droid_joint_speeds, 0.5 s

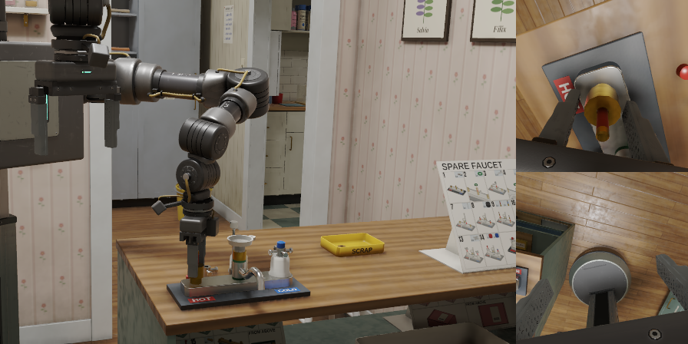R joints 130 6 -128 71 -74 47 148, 599 -157 397, 0 0 -100, 0 -100 0, 110. L joints 90 34 -112 113 -69 -9 18, 454 237 71, 0 0 -100, -51 86 0, 46. Torso joints 767. Base. Camera 1433 -717 550, -64 75 -19, 76 65 4

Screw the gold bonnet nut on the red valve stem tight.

[0.00, 0.00, 0.00, 0.01, 0.00, -0.01, 0.00, 0.00, -0.02, 0.00, 0.02, 0.00, -0.02, -0.02, 2.00, 0.58, 0.002, 0.000, 0.000, 0.000]
